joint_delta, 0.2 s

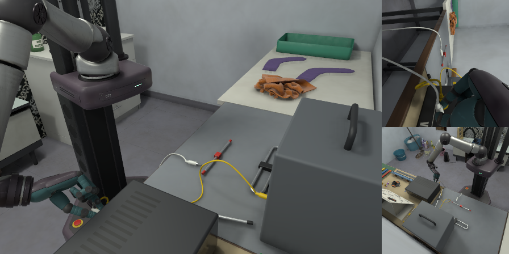R joints 50 66 -11 77 -121 -94 -25, 452 -271 58, 68 33 -66, -26 94 21, 1, tips 15 35 124, 16 57 127, 7 45 66, -10 42 59, -21 41 53. Torso joints 659. Base. Camera 899 -424 522, -59 62 -52, 73 69 -2

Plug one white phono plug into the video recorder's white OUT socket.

R492501503493506504509499t501507498i501493498m500500500r500500499l500500500 B500500500
